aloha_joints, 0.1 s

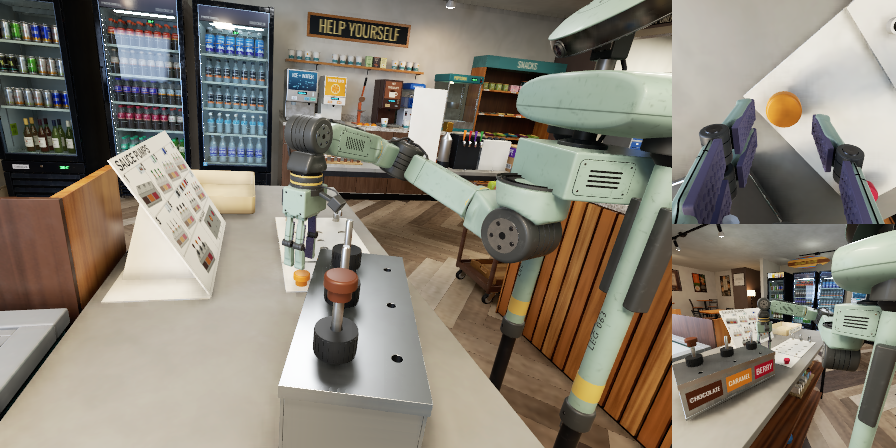R joints 61 101 -74 113 107 -100 84, 656 -18 73, 0 0 -100, -48 -88 0, 46. Torso joints 605. Base. Camera 607 688 397, -2 -94 -34, -100 -1 8
[1.058, 1.767, -1.283, 1.967, 1.871, -1.751, 1.461, 0.39, 0.605, 0.000, 0.000, 0.000]

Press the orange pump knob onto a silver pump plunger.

[1.062, 1.738, -1.315, 1.990, 1.834, -1.730, 1.467, 0.39, 0.605, 0.000, 0.000, 0.000]
